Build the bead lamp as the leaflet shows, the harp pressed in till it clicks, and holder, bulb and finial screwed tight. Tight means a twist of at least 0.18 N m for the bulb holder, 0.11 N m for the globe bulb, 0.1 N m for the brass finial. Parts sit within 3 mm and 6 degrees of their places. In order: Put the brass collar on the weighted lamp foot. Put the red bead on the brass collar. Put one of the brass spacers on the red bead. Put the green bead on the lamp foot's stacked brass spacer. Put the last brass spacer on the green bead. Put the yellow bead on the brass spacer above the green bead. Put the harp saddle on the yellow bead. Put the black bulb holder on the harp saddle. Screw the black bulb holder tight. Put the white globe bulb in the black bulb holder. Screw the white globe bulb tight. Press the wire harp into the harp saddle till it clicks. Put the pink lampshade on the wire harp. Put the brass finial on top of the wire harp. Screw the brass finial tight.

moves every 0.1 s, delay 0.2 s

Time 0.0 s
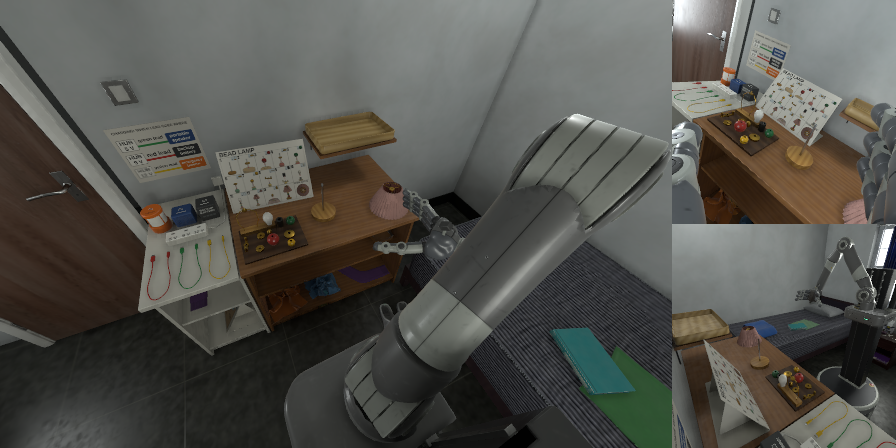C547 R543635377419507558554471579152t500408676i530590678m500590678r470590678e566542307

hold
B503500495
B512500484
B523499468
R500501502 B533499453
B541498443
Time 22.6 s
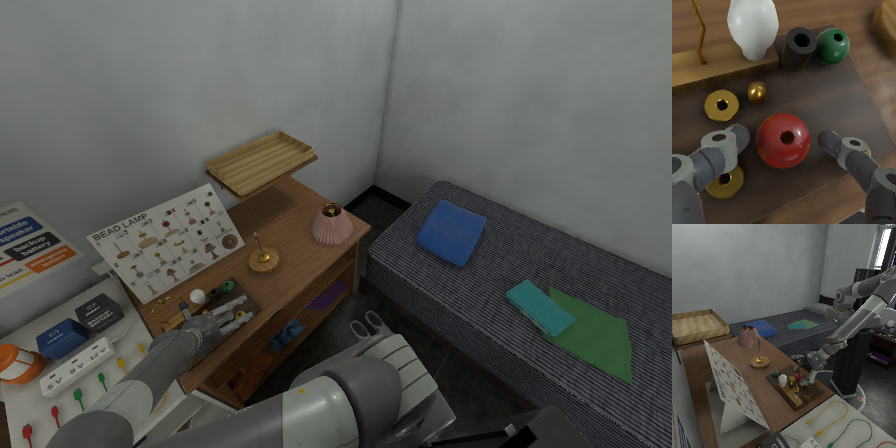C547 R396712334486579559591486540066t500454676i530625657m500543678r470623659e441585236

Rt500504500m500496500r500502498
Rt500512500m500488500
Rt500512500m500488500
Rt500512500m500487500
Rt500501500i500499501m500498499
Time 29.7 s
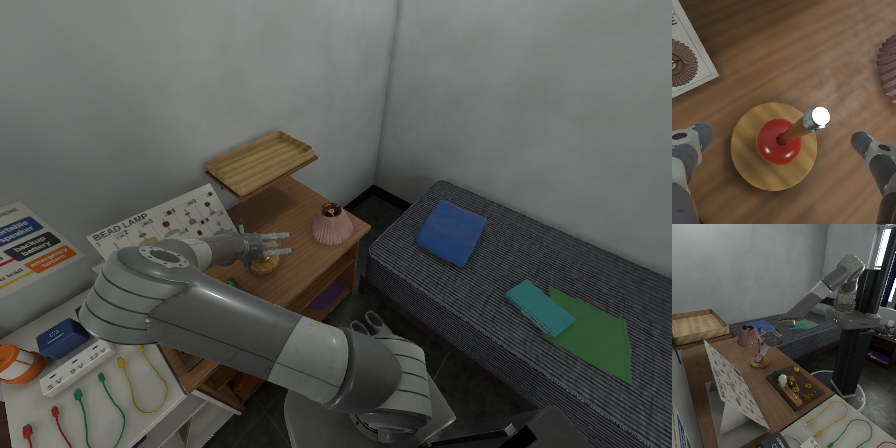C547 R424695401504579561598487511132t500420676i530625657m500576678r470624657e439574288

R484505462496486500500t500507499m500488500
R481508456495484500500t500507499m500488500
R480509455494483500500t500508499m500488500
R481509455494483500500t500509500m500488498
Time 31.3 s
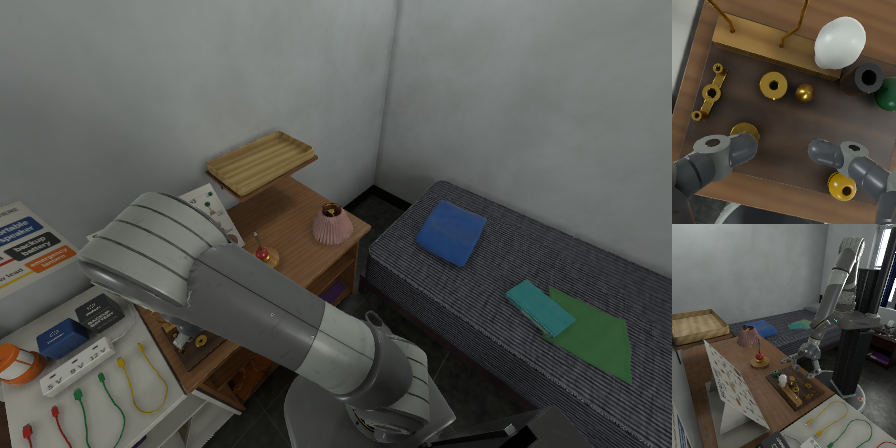C547 R391704329471593521547494588041t500465660i530624657m500530659r470624657e454554290

Rt500503495
Rt500504499i500503498m500493497r500503498
Rt500509498i500498502m500484493r500498502
R500500500t500501499i500502498m500500499r500502498
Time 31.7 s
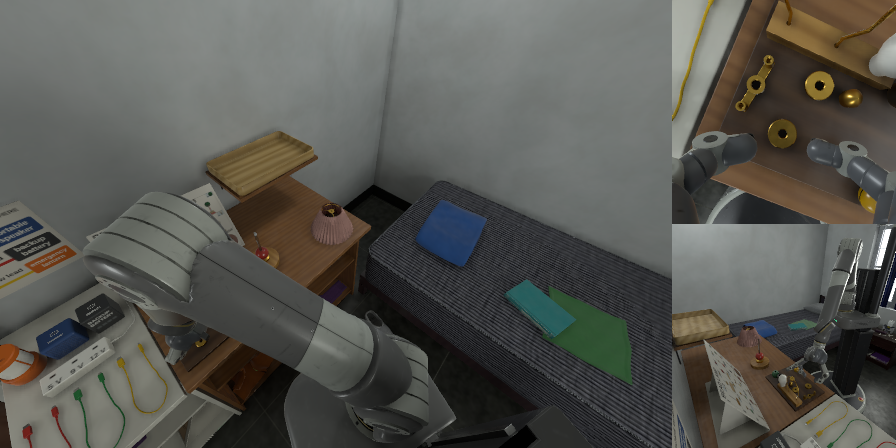C547 R388706321471594515537496593043t500465659i530622660m500531660r470622660e454555291

R500505499m500508503
R500515500t500497500
R500522501
R500523500
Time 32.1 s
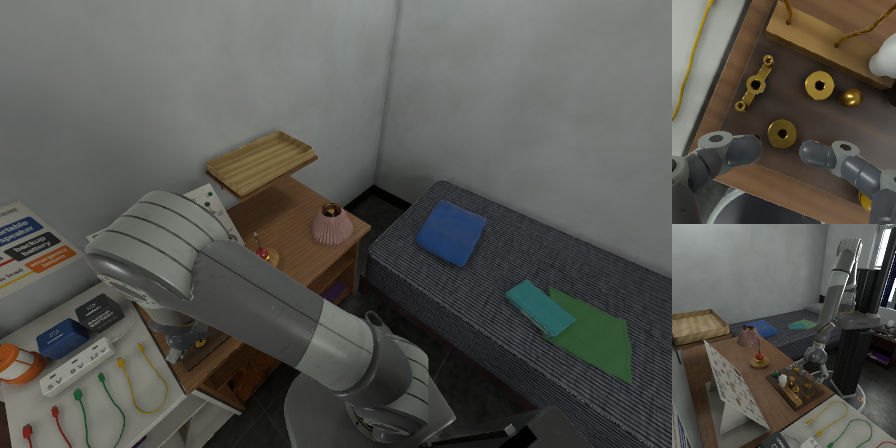C547 R388707321471595515537496593035t500468657i530623658m500526658r470623658e453556292

R500519500500499500500
R501514500
R501508500
R500503500
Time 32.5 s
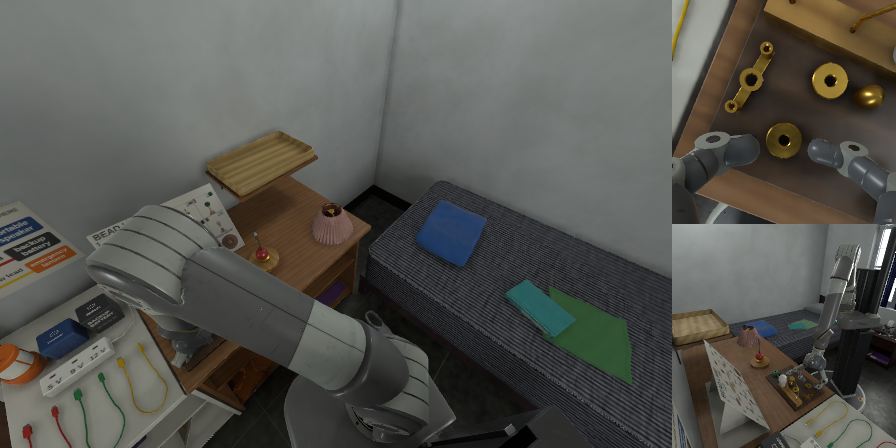C547 R388716321471595515537496593041t500467657i530624657m500531660r470625657e448562293

hold
hold
Rt500506500m500496500
Rt500513500m500488500
Rm500488500
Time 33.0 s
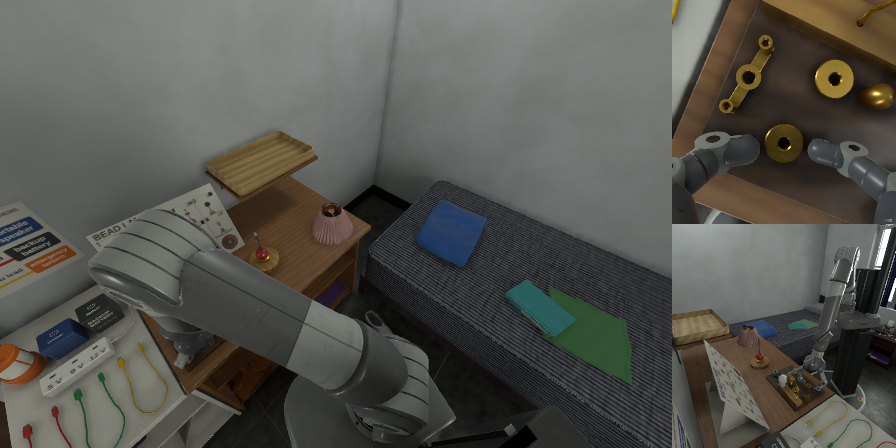C547 R388719321471595515536497593041t500467657i530625657m500531660r470625657e447564293

Rt500499500m500499499
Rt500500498i500497503m500497497r500497503
Rt500502497i500493506m500494495r500493506
Rt500505498i500493506m500492497r500493506
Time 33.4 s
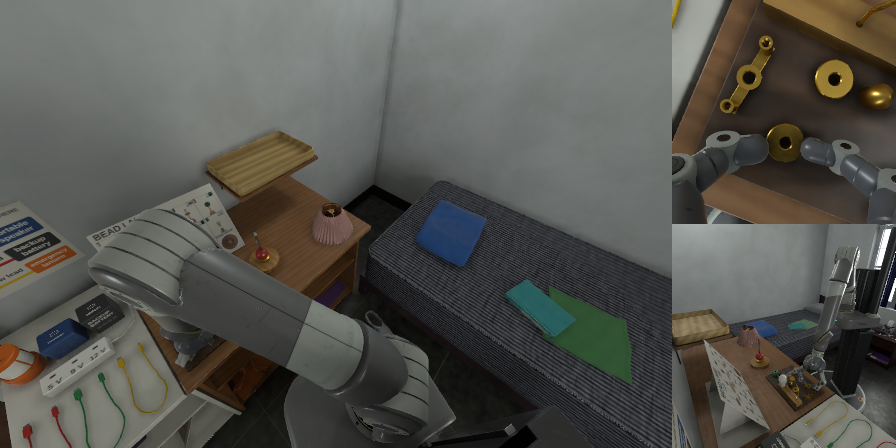C547 R388718321471595515536496593027t500474659i530625657m500525661r470625657e447564293

Ri500492506r500492506
R500500499i500492506r500492506
Rt500506498i500492506m500491497r500492506
R500500499i500492505r500492506
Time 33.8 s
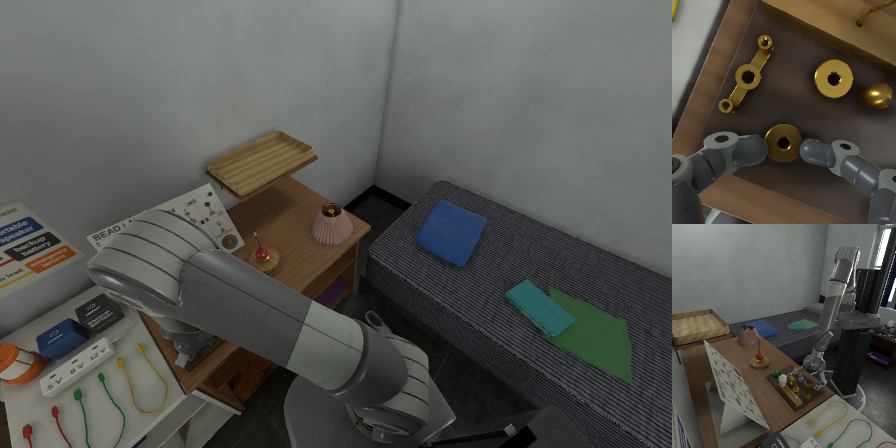C547 R388719321471595515536496593027t500473658i530617663m500524660r470620661e447564293

R500497500i500492505
R500492500i500493504r500492506
R501481501i500493504m500491496r500492505
R501468503i500494503r500492505
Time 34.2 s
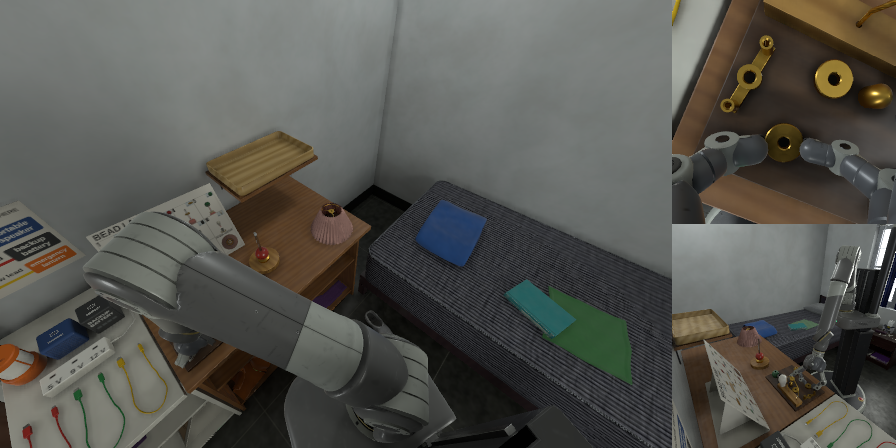C547 R388718321472595516536496593027t500474658i530607670m500524660r470616665e447564292

R504457507499501500500i500495502r500492505e529471506
R507451513499502500500i500496502r500492505e535469508
R511452522500503500500i500496502e537471510
R515456528500504500500e536475512
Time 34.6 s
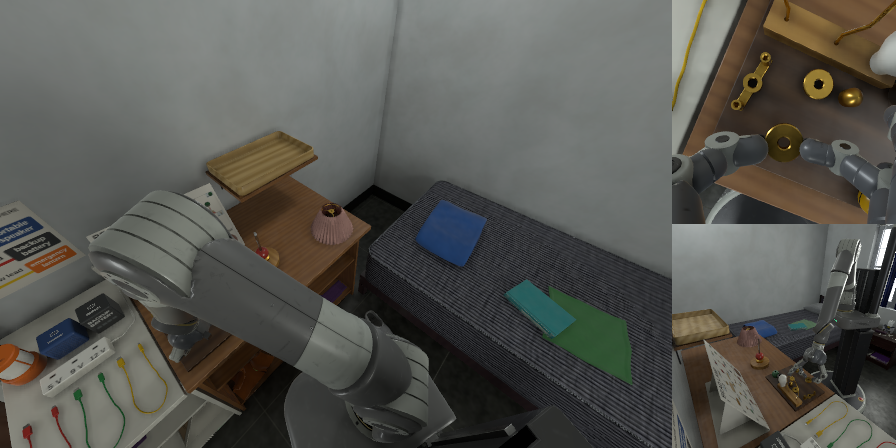C547 R389705322471595515537497593027t500474658i530599674m500524660r470605671e455554293

R518463536500504499500e532481514
R521470541499505499500
R523476544499506500500
R524480546500506500500
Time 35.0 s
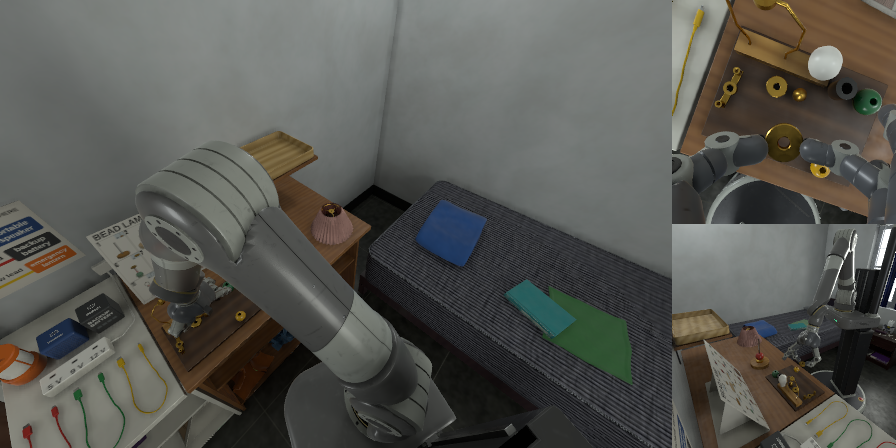C547 R395686334472594517542496591027t500474658i530596676m500524660r470600675e470543298

R524481545500505500500
R523481546500506500500
R524481546500506499500
R524481546500506499500
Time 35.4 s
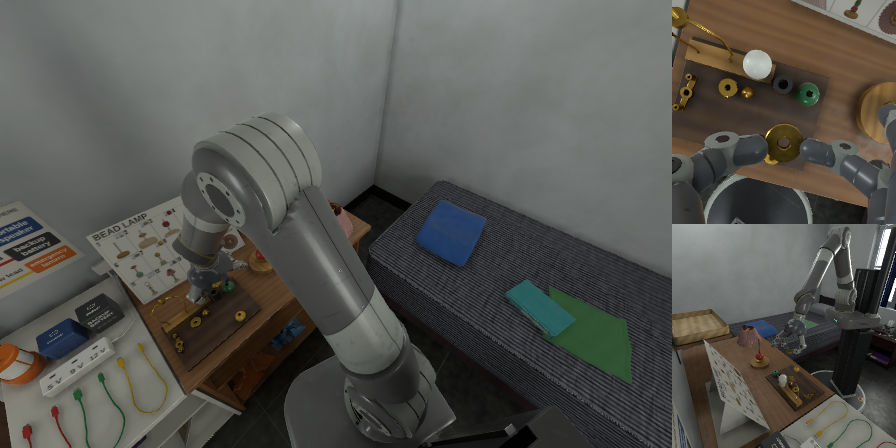C547 R405676354473595519549497587027t500474658i530596676m500524660r470600675e481539305

R523481546500506500500
R524482545500506500500
R524482545500506500500
R523483545500506500500
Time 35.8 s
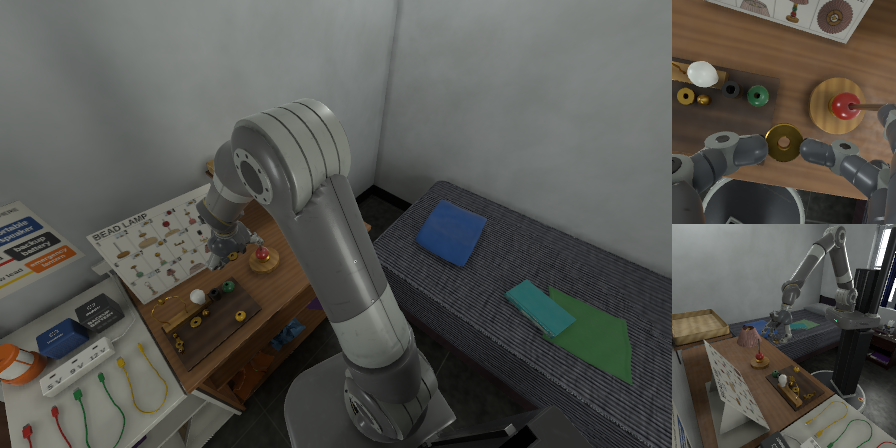C547 R415668374475595521557497582027t500474658i530596676m500524660r470600675e489538310

R521490540501505500500
R517499532501504500500
R510510519
R504518509
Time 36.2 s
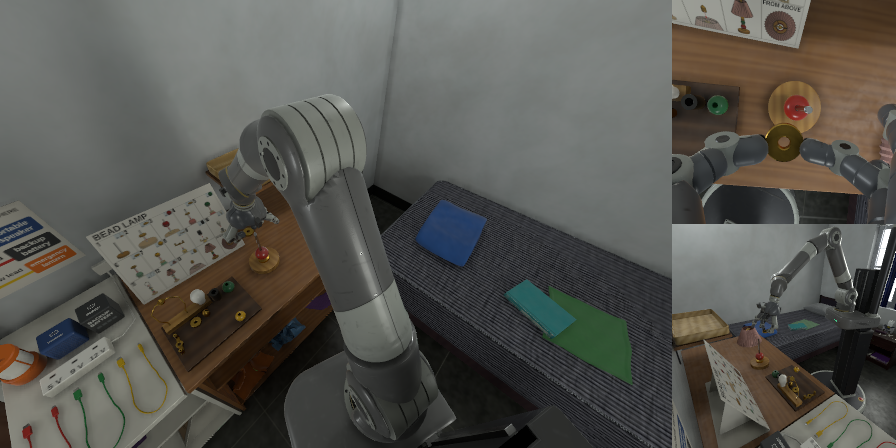C547 R425661394477595523564497577027t500474658i530596676m500524660r470600675e493539315

R501513503
R501504500500501500500
hold
hold
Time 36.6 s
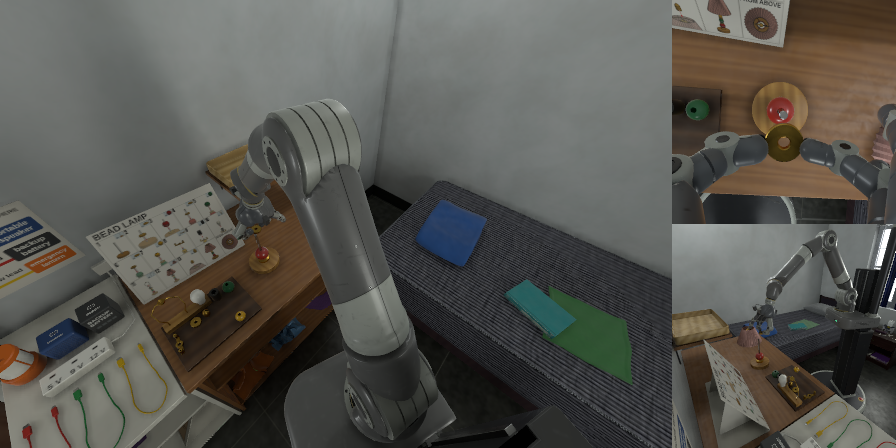C547 R428667399478595523565497576027t500474658i530596676m500524660r470600675e492542320

R493504505
R488508510
R489512510
R493512507
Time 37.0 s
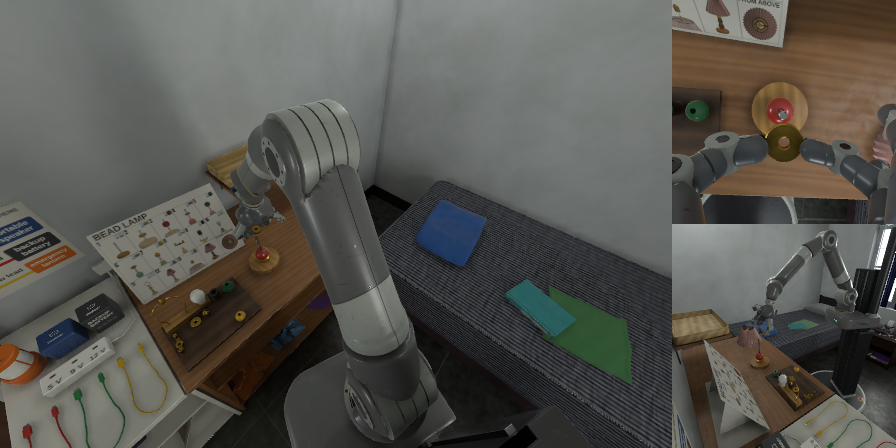C547 R427667400478595523566497575027t500474658i530596676m500524660r470600675e491543321

R497510503
R499508500
R500509499
R500511500
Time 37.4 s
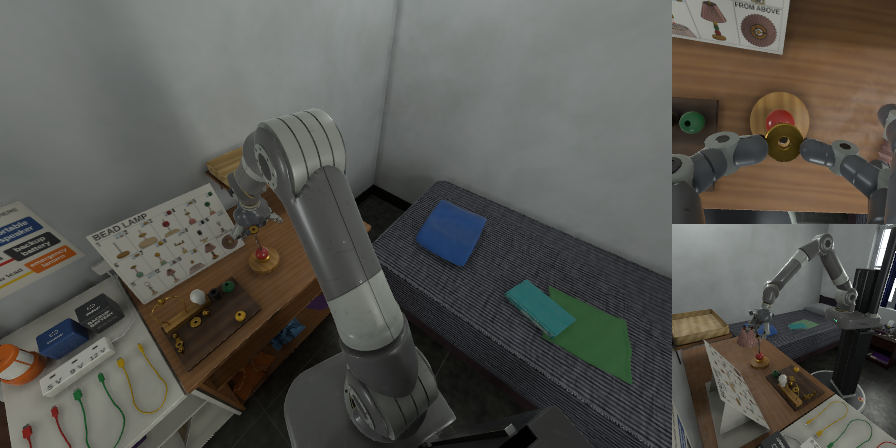C547 R424672403478595523566497575027t500474658i530596676m500524660r470600675e487547325

R501519500
R500528500
R500534500
R500534500
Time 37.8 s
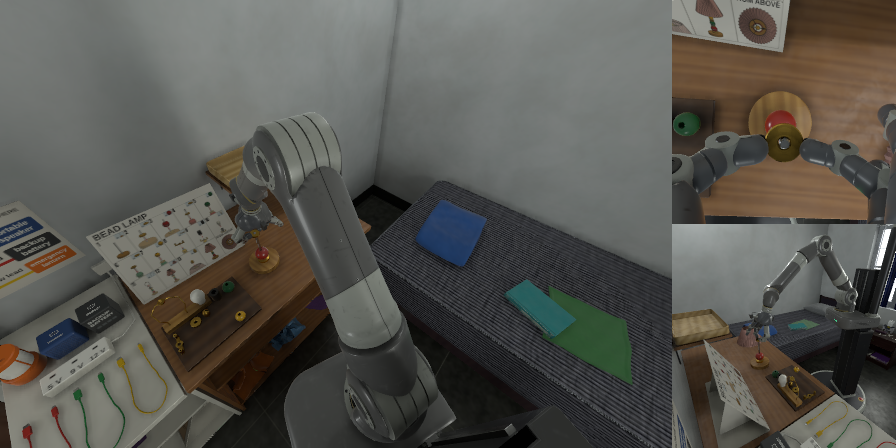C547 R424678403478595523566497575026t500474658i530596676m500524660r470600675e486549327

R500532499
R500529500
R500522500
R500514500
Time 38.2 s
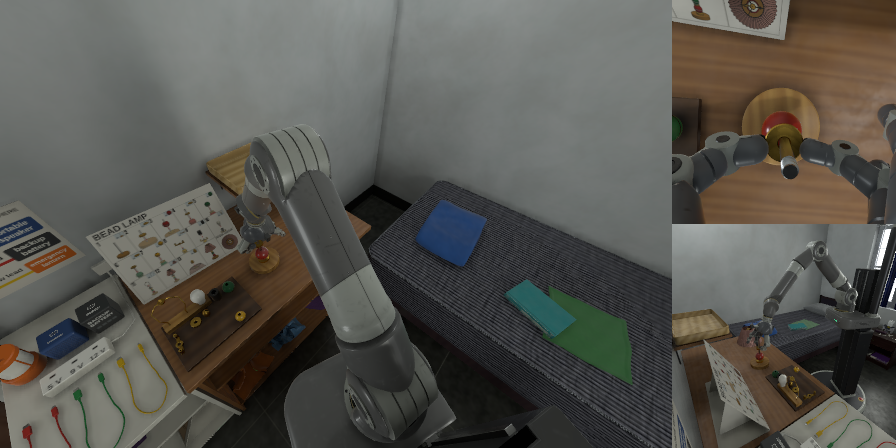C547 R424693403478595523566497575026t500474658i530596676m500524660r470600675e482556333

R500506499
hold
hold
hold
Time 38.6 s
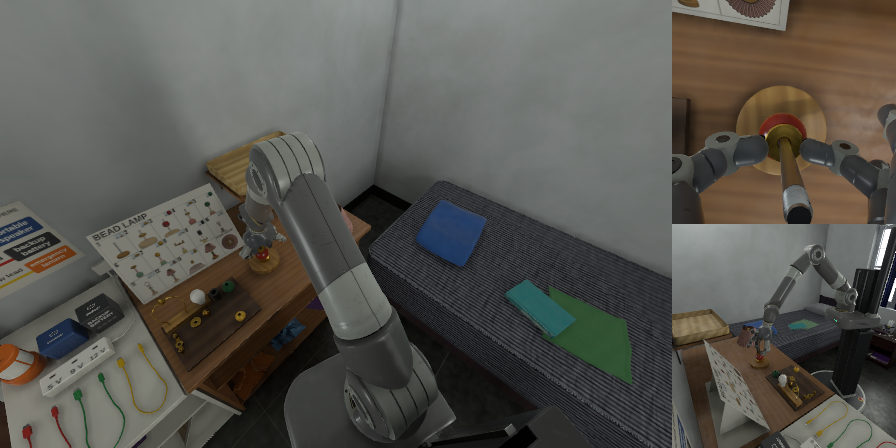C547 R424700403478595523566497575026t500474658i530596676m500524660r470600675e480560336

Rt500503501i500501499m500493499r500501499
R500500500t500490512i500509495m500508511r500508495
Rt500464522i500517491m500536521r500517489
Rt500445518i500521487m500554518r500520486
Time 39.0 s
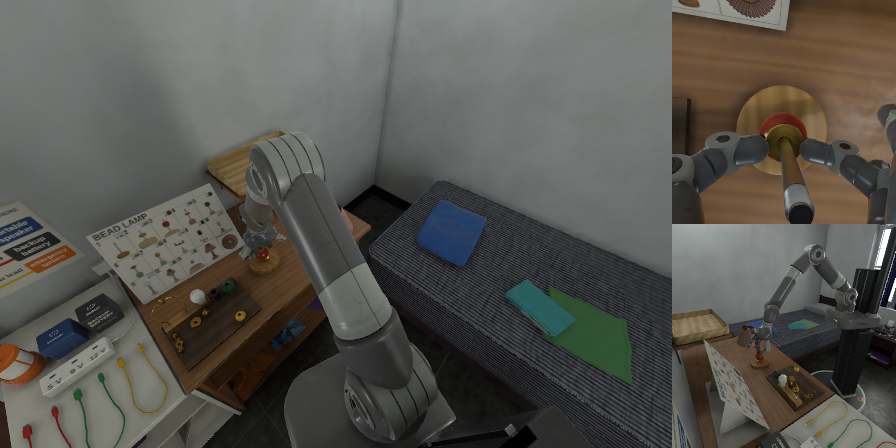C547 R424700403478595523566497575026t500474659i530596676m500524661r470600674e480560336

Rt500445506i500520486m500550506r500515489
Rt500467498i500511491r500510492
Ri500508493m500517497
Rt500493497m500508498
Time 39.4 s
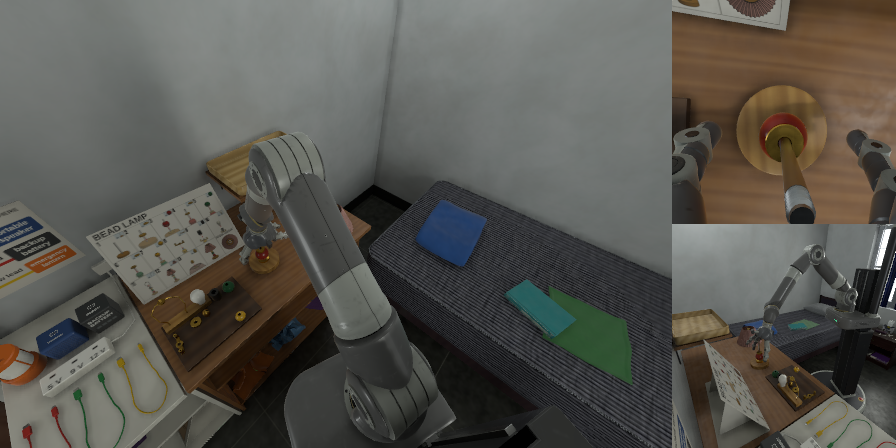C547 R424700403478595523566497575137t500419680i530620661m500579681r470621660e480560336

Rt500496499i500502498
R500493500t500504499m500491500
R500482500t500510499m500489499e508490495
R500468500t500510499m500490499
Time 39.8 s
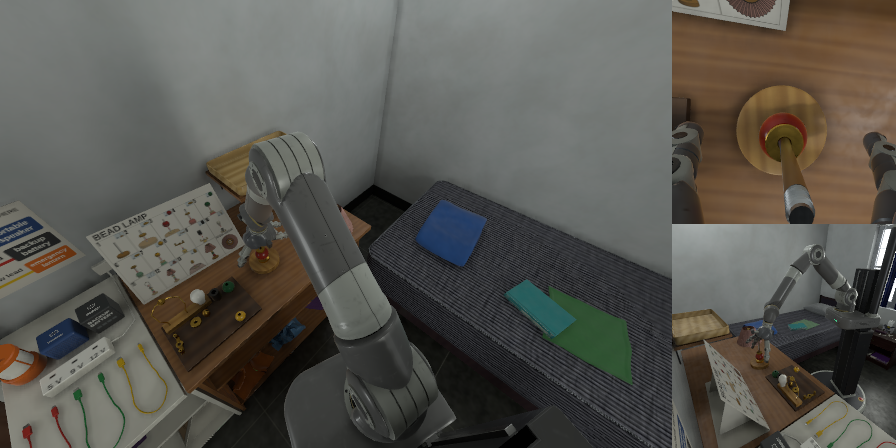C547 R424700403478595523566497575152t500409677i530624657m500589678r470625657e480560335

R501456500500499500500t500509499m500490499
R497451496500496500500t500507500m500488500
R492451490500492500500t500507500m500488500
R488459484500488500500t500507499m500488500
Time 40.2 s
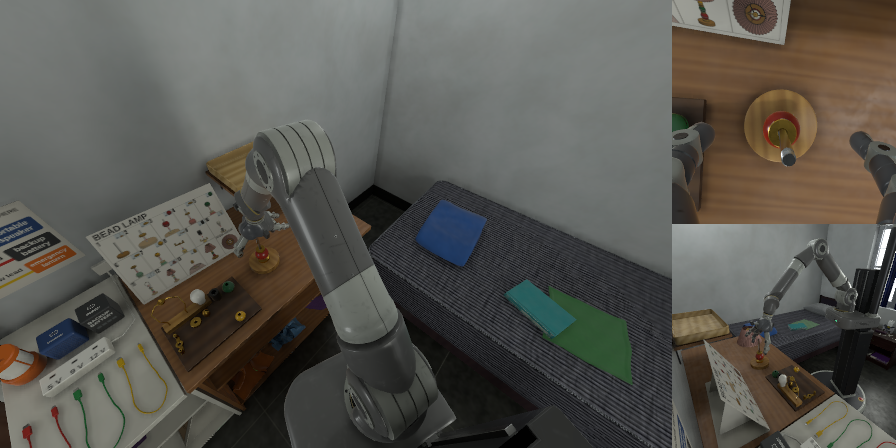C547 R424684403477594524565497576129t500422676i530624657m500574678r470625657e484553331

R484471480499484501500t500507499m500488500
R482483478499482501500t500507499m500488500
R482490477499482501500t500508500m500488500
R482496476499481501500t500509500m500488500
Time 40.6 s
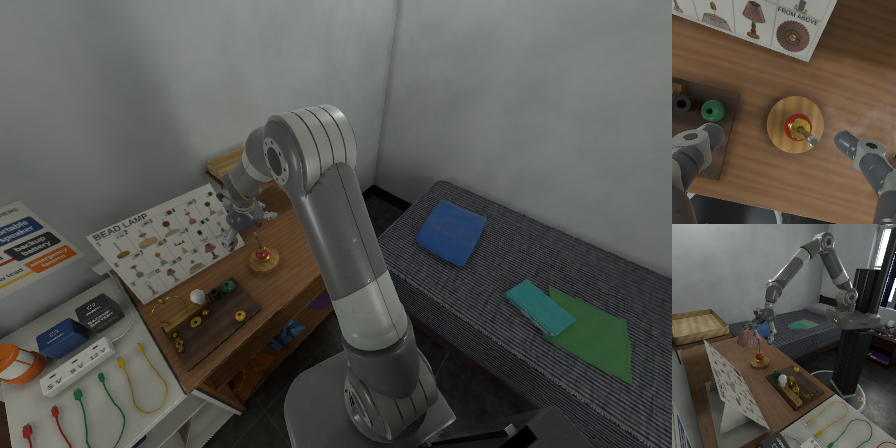C547 R418668395472594519548497587105t500430676i530624657m500559678r470625657e491545324

R482499477499481502500t500510500m500488500
R482503478499482502500t500510500m500489500
R482506477499482501500t500510500m500495500
R481511477499482501500t500510500m500496500
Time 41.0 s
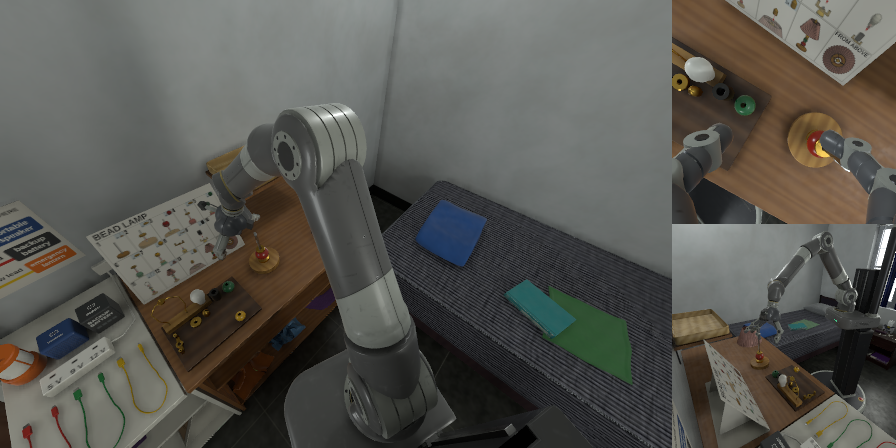C547 R410666385467594509522498598081t500440676i530624657m500544678r470625657e494545325

R482518477499482501500t500510500
R484529479499484501500t500512500
R486540483499486502500t500503500m500494499
R489547487499490501500t500511498i500496504m500480495r500497502
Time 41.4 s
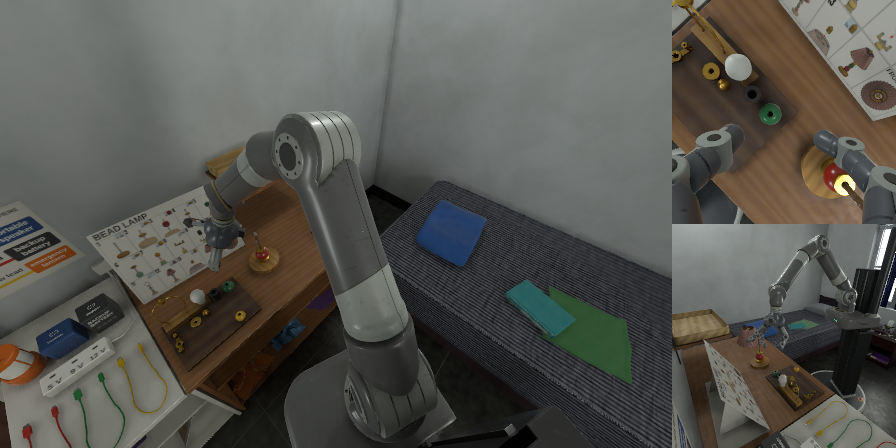C547 R401673374465593499494499600065t500451676i530624657m500539678r470625657e493549330

R495549494499495501500t500505500i500501500m500501500r500500499
R498544497t500510499i500497502m500493499r500499501e492526521
R501534500t500500501i500501499m500511503r500503498e495520515
R501520500i500503497e496512508
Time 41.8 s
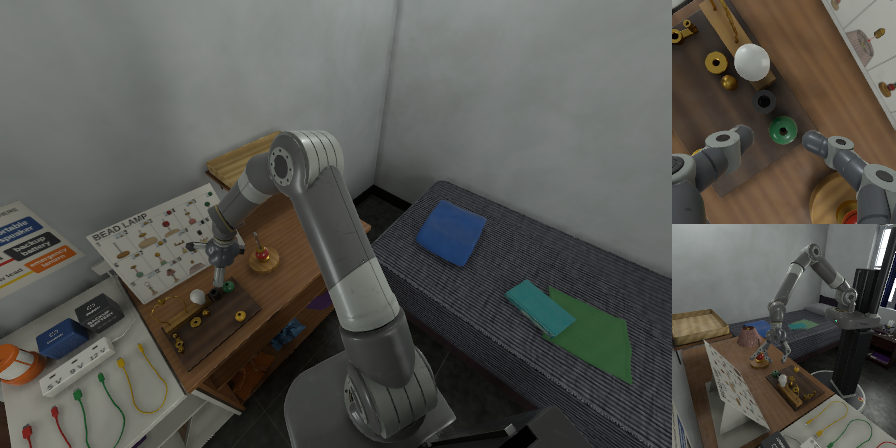C547 R398693369464593493481500598048t500460675i530624658m500531676r470623658e487560340

R501508500i500503497m500508501
R501501500i500505496
hold
hold
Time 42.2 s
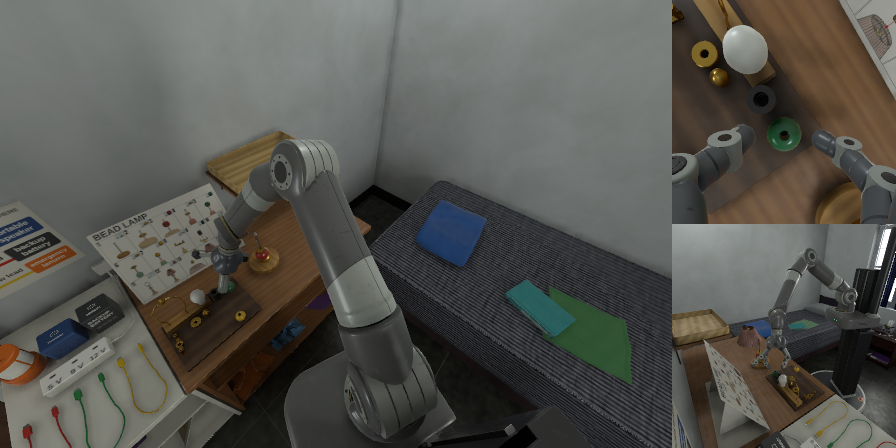C547 R398701369464593493482500598055t500460676i530621661m500538678r470624657e486566345

R500510500
R500521500i500502498
R501524501
R501521501
